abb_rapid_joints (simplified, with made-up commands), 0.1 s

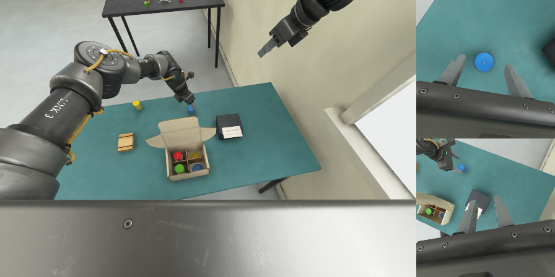R joints 127 35 -121 102 -46 15 118, 612 -186 424, 35 35 -87, 71 -70 1, 30. L joints 85 4 -125 50 -40 15 -81, 690 95 88, 19 -22 -96, -75 -66 0, 70. Torso joints 816. Base. Head 0 60. Camera 118 0 715, 49 0 -87, 0 -100 0
T_ROB_R: MoveAbsJ [126.7,34.8,-121.4,102.3,-45.6,14.8,117.9], v10, fine, tool0;
T_ROB_R: g_MoveTo 30.3;
T_ROB_L: MoveAbsJ [84.6,4.3,-125.5,50.4,-40.1,15.3,-80.6], v10, fine, tool0;
T_ROB_L: g_MoveTo 70.1;
Set_torso [816.4];
Set_base [0.0,0.0,0.0];
Set_head [-0.1,60.3];

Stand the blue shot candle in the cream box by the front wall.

T_ROB_R: MoveAbsJ [126.7,34.9,-121.4,102.3,-45.6,14.8,117.8], v10, fine, tool0;
T_ROB_L: MoveAbsJ [81.9,2.4,-126.5,45.9,-38.8,16.3,-81.7], v200, fine, tool0;
